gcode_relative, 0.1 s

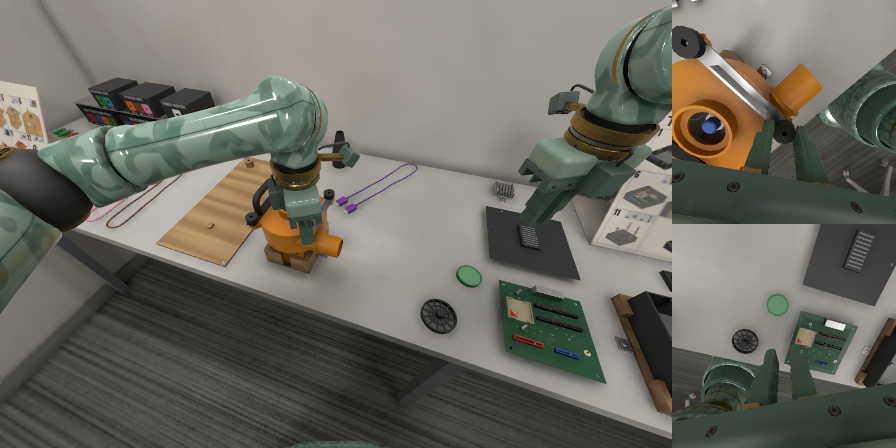R 441 -302 1019, 0 -2 -100, 17 -99 2, 14. L 473 55 947, 0 0 -100, -97 -23 0, 23. Base. Head 0 48. Camera 179 0 1292, 67 0 -74, 0 -100 0

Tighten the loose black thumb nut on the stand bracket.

T2 G91 G1 X-0.2 Y-0.1 Z-0.5 A0.0 B0.0 C11.4 S37.7
